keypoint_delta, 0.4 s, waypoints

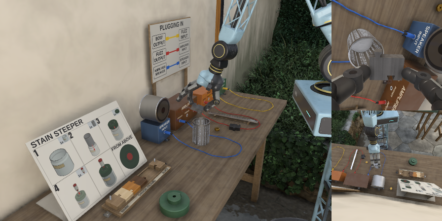R 142 485 1173, -34 92 18, -89 -38 24, 49, tips 0 -38 175, 30 95 176, 0 34 178, -30 95 176. Camera 690, -1 40 92, 100 3 0

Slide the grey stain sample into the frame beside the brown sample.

R460505450480491520505508459t500520494i500500500m500470490r500500500
